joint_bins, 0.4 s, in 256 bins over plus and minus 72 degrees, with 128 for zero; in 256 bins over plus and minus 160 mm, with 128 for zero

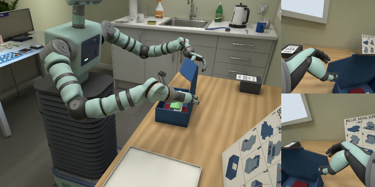R joints 52 44 -20 82 87 -56 63, 669 -172 188, 11 81 -57, 99 -13 0, 43, tips 13 12 104, 18 67 105, 3 67 105. L joints 50 39 -12 83 84 -62 62, 668 178 189, 12 -81 -57, -99 -14 -1, 43, tips 13 -12 104, 17 -67 105, 3 -68 105. Torso joints 208. Base. Camera 749 -1009 658, -29 83 -48, 94 33 -1

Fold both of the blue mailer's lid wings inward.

128 127 127 128 125 129 129 135 128 128 128 128 128 128 128 128 128 128 126 127 128 126 129 128 137 128 128 128 128 128 128 128 128 128 128 128 128 128
